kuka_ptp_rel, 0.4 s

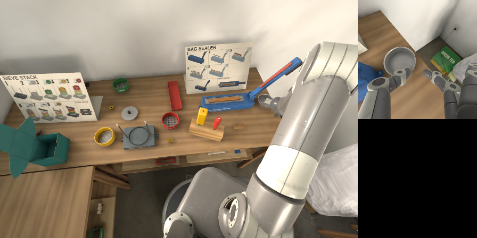R joints -9 50 -17 107 142 19 -54, 745 -50 80, 62 -3 -79, -5 -100 0, 28, tips 0 -27 176, 30 122 159, 0 24 178, -30 125 157. Torso joints 844. Base. Camera -4 189 875, 41 24 -88, 51 -86 0

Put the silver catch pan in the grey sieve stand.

PTP_REL {A1 -2.49, A2 3.19, A3 -1.66, A4 -7.10, A5 -2.78, A6 -6.41, A7 13.18}
GRIP(28.0)
